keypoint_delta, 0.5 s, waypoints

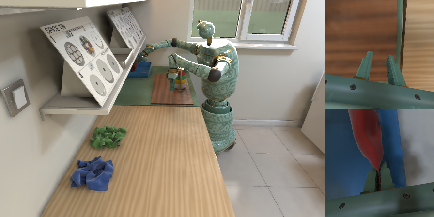R -256 585 2050, -66 75 1, -75 -66 6, 6. L 81 567 1376, 0 100 0, -31 0 -95, 29. Base. Camera 676, 1 47 88, 100 -2 0

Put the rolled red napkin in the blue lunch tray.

R490529505500500500507506499 L500500500 B500500500
